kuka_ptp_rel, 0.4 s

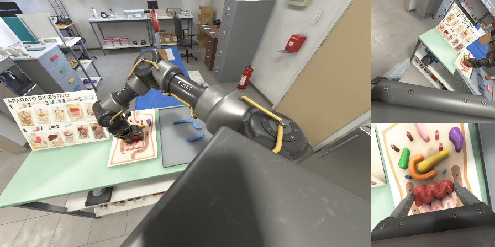R joints 94 11 -123 87 -66 -14 25, 602 -186 899, 30 -22 -93, -61 -79 -1, 98. L joints 62 115 -43 143 -43 8 -43, 375 432 1213, 72 -30 -63, -13 -95 29, 110. Torso joints 793. Base. Head -50 49. Camera 100 -60 1486, 42 -51 -75, -77 -64 0

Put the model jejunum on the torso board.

R: PTP_REL {A1 -0.98, A2 -0.31, A3 -0.20, A4 -0.89, A5 0.33, A6 -0.44, A7 0.14}
R: GRIP(88.0)
L: PTP_REL {A1 0.04, A2 0.03, A3 -0.11, A4 -0.04, A5 0.05, A6 0.03, A7 -0.08}
